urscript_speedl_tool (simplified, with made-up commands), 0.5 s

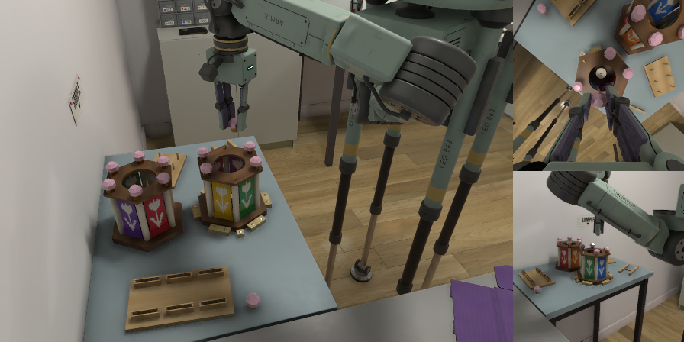R -49 380 707, 0 100 -1, -84 1 54, 23. Base. Camera 617, 0 59 81, 100 1 0

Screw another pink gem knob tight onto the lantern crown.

speedl(in_tool([-0.070, 0.095, -0.003, 0.00, 0.00, -0.81]), a=5)
rq_move(255)
set_base([0.000, 0.000, 0.000])
